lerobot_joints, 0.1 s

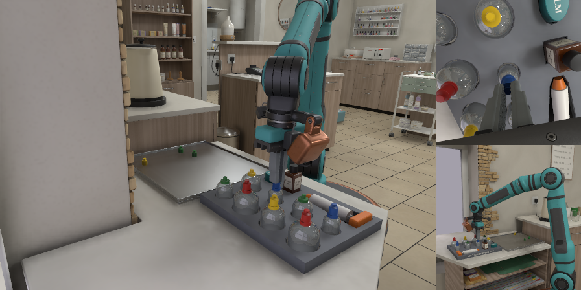R joints -45 5 110 0 64 -58, 498 433 805, 0 0 -100, -97 -22 0, 9. Camera 903 1016 1096, -38 -87 -30, -92 40 2
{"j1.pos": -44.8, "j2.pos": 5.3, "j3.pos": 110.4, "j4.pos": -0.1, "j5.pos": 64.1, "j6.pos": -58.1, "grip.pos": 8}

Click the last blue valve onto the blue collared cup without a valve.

{"j1.pos": -44.8, "j2.pos": 5.1, "j3.pos": 110.1, "j4.pos": 0.0, "j5.pos": 64.6, "j6.pos": -58.1, "grip.pos": 0}
